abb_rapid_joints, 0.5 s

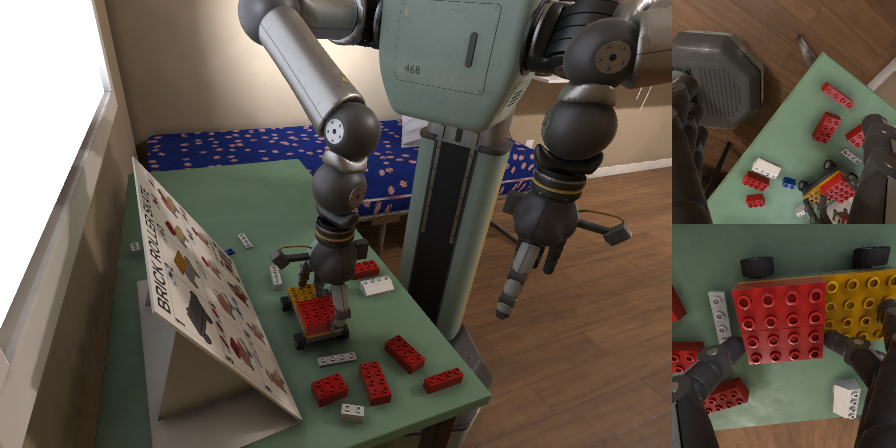R joints 96 -4 -119 78 -65 12 -65, 515 44 61, -1 -5 -100, -53 -85 5, 63, tips 0 -41 144, 23 78 145, 0 40 146, -23 78 145. L joints 119 64 -123 135 -76 4 -22, 378 298 172, 0 0 -100, 100 -1 0, 126, tips 0 76 145, 23 -74 147, 0 -74 147, -23 -74 147. Torso joints 682. Base. Camera 927 355 530, -70 -51 -50, -62 79 5
T_ROB_R: MoveAbsJ [95.5,-4.5,-119.2,77.5,-64.6,11.8,-65.1], vmax, fine, tool0;
T_ROB_R: g_MoveTo 62.9;
T_ROB_R: Set_thumb [0.0,-41.0,143.9];
T_ROB_R: Set_index [23.0,78.3,145.1];
T_ROB_R: Set_middle [0.0,39.6,145.8];
T_ROB_R: Set_ring [-23.0,78.1,145.2];
T_ROB_L: MoveAbsJ [118.7,63.5,-122.9,134.6,-76.4,4.2,-22.4], vmax, fine, tool0;
T_ROB_L: g_MoveTo 126.1;
T_ROB_L: Set_thumb [0.0,75.7,144.9];
T_ROB_L: Set_index [23.0,-74.1,146.5];
T_ROB_L: Set_middle [0.0,-74.1,146.5];
T_ROB_L: Set_ring [-23.0,-74.1,146.5];
Set_torso [682.0];
Set_base [0.0,0.0,0.0];

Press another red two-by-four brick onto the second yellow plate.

T_ROB_R: MoveAbsJ [99.1,-0.6,-113.6,85.4,-69.5,11.9,-47.3], vmax, fine, tool0;
T_ROB_R: g_MoveTo 78.1;
T_ROB_R: Set_thumb [0.0,-48.4,145.0];
T_ROB_R: Set_index [23.0,101.4,130.5];
T_ROB_R: Set_middle [0.0,46.8,146.7];
T_ROB_R: Set_ring [-23.0,101.5,130.3];
T_ROB_L: MoveAbsJ [118.6,63.5,-122.9,134.6,-76.3,4.2,-22.4], vmax, fine, tool0;
Set_base [-0.1,0.1,0.0];
